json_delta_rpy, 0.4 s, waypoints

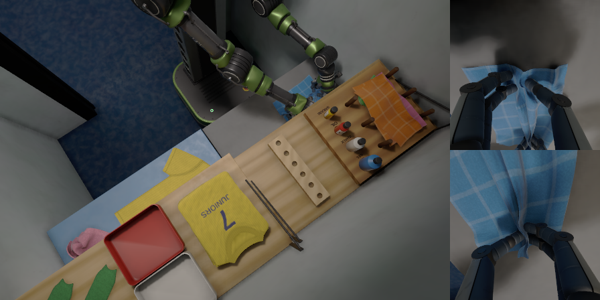R 506 94 -5, 0 0 -100, 99 -15 0, 0, tips 0 -8 141, 12 6 144, -12 10 144. L 506 266 -1, 1 0 -100, 99 -15 1, 15, tips 0 8 147, 12 -28 147, -12 -19 147. Base. Camera 700 -405 1376, -16 10 -98, 57 82 0

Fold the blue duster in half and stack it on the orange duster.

{"right": {"position": {"x": -1.3, "y": -1.3, "z": -2.8}, "rotation": {"roll": -0.2, "pitch": -0.5, "yaw": 0.1}, "thumb": {"thumb_x": 0.0, "thumb_y": 10.3, "thumb_z": -4.4}, "index": {"index_x": 0.0, "index_y": -13.0, "index_z": -5.0}, "middle": {"middle_x": 0.0, "middle_y": -10.8, "middle_z": -4.1}}, "left": {"position": {"x": -4.6, "y": 0.3, "z": -7.4}, "rotation": {"roll": 0.0, "pitch": 1.4, "yaw": 0.0}, "grip": 0.00, "thumb": {"thumb_x": 0.0, "thumb_y": -24.5, "thumb_z": -14.3}, "index": {"index_x": 0.0, "index_y": 18.8, "index_z": -5.4}, "middle": {"middle_x": 0.0, "middle_y": 18.9, "middle_z": -7.3}}, "base": {"forward": 0.1, "left": -0.4, "turn_left": 0.0}}
